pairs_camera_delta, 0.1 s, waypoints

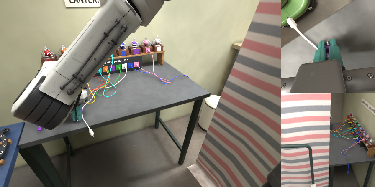R -288 110 671, 0 97 23, -100 1 -3, 11. Base. Camera 1309, 1 -83 -56

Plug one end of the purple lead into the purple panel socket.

position x=+1 y=-9 z=-3 rotation rx=+0.0 ry=-0.4 rz=-0.3 grip=-11 | base forward=+0 left=+0 turn_left=+0.0
